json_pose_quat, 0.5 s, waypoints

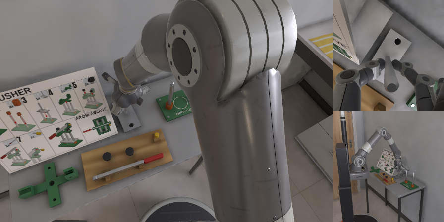R 594 281 94, 18 19 -97, 81 -59 3, 10, tips 0 -18 175, 30 120 161, 0 15 178, -30 119 161. Base. Camera 169 170 804, 49 -8 -87, -4 -100 7
{"arm": {"position": [0.594, 0.281, 0.094], "rotation": [0.046, -0.882, -0.453, -0.124], "gripper": 0.010, "thumb": [0.000, -0.018, 0.175], "index": [0.030, 0.120, 0.161], "middle": [0.000, 0.015, 0.178], "ring": [-0.030, 0.119, 0.161]}, "base": [0.000, 0.000, 0.000]}

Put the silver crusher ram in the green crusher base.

{"arm": {"position": [0.594, 0.280, 0.124], "rotation": [0.041, -0.879, -0.458, -0.124], "gripper": 0.000, "thumb": [0.000, -0.005, 0.170], "index": [0.030, 0.105, 0.172], "middle": [0.000, -0.005, 0.168], "ring": [-0.030, 0.104, 0.172]}, "base": [0.000, 0.000, -0.001]}
